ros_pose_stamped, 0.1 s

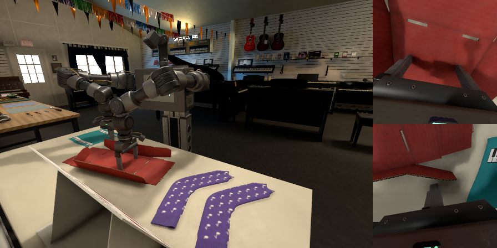R 346 -229 841, 0 0 -100, 4 -100 0, 0. L 500 24 815, 0 0 -100, 100 4 0, 108. Base. Camera 1098 591 1254, -88 -37 -30, -38 92 -2
right_pose: {position: {x: 0.3462, y: -0.2294, z: 0.8410}, orientation: {x: 1.000, y: 0.019, z: 0.002, w: 0.001}}
right_gripper: {position: 0.0000}
left_pose: {position: {x: 0.4999, y: 0.0244, z: 0.8148}, orientation: {x: -0.694, y: -0.720, z: -0.001, w: 0.001}}
left_gripper: {position: 0.1076}
base: {forward: 0.0000, left: 0.0000, turn_left: 0.000}

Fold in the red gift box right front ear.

right_pose: {position: {x: 0.3491, y: -0.2296, z: 0.8399}, orientation: {x: 1.000, y: 0.019, z: 0.001, w: 0.001}}
right_gripper: {position: 0.0005}
left_pose: {position: {x: 0.5001, y: 0.0253, z: 0.8037}, orientation: {x: -0.694, y: -0.720, z: -0.002, w: 0.001}}
left_gripper: {position: 0.1075}
